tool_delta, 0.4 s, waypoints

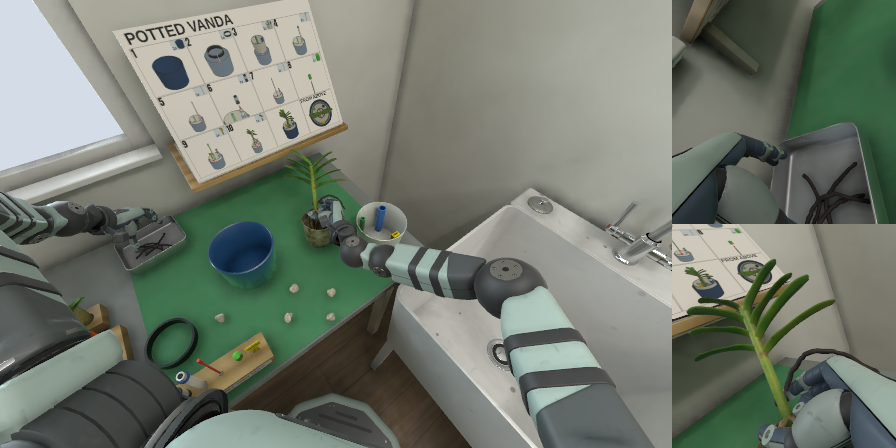R -63 544 489, -84 31 45, 46 -2 89, 10, tips 11 24 104, 13 57 105, 6 36 62, -8 34 56. L -505 583 430, 1 100 0, -12 0 -99, 81, tips 13 11 103, 20 -85 105, 5 -90 105, -8 -34 55. Base. Head 15 51. Camera 1446, 0 78 62, 100 0 0

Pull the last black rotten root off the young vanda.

R502505499477491518495t497506499i500500500m500499500r500500500 L501500501500501500500t500499501i500498500m500500499r500500499 B500500500 E497500
